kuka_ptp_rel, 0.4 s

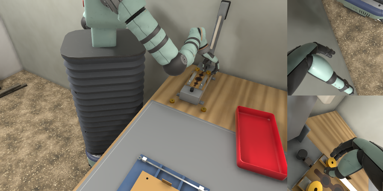R joints 38 23 -48 92 43 -116 125, 497 -133 840, 0 1 -100, 82 -57 0, 28, tips 13 19 104, 20 60 105, 6 60 106. L joints -29 10 0 51 0 -31 0, -102 383 500, -68 30 -67, -70 0 71, 81, tips 13 10 103, 18 -89 104, 3 -89 105. Torso joints 309. Base. Camera -2 -906 1366, 15 75 -64, 98 -17 3

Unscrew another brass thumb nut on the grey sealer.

R: PTP_REL {A1 -0.15, A2 -0.20, A3 0.20, A4 -0.05, A5 -0.16, A6 -0.24, A7 0.50}
R: GRIP(27.4)
L: PTP_REL {A1 0.05, A2 0.04, A3 -0.03, A4 -0.09, A5 0.08, A6 0.04, A7 -0.04}
